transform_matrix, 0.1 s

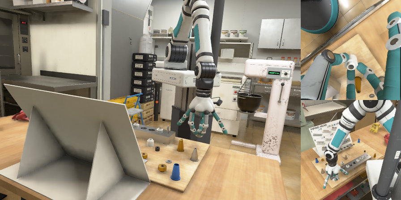R 221 436 72, 0 1 -100, 82 57 0, 23, tips 0 -20 147, 100 -33 140, 12 16 147, -11 16 147, -102 -33 139. Base. Camera 830 1071 361, -48 -85 -19, -87 48 6
matrix: -0.568 0.823 0.000 0.221 0.823 0.568 0.006 0.436 0.005 0.004 -1.000 0.072; gripper: 0.023; thumb: 0.000 -0.020 0.147; index: 0.100 -0.033 0.140; middle: 0.012 0.016 0.147; ring: -0.011 0.016 0.147; little: -0.102 -0.033 0.139
base: 0.000 0.000 0.000

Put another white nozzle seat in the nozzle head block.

matrix: -0.568 0.823 -0.001 0.250 0.823 0.568 0.003 0.409 0.003 0.001 -1.000 0.098; gripper: 0.008; thumb: 0.000 -0.012 0.143; index: 0.095 -0.031 0.142; middle: 0.007 0.010 0.143; ring: -0.007 0.009 0.144; little: -0.099 -0.032 0.140
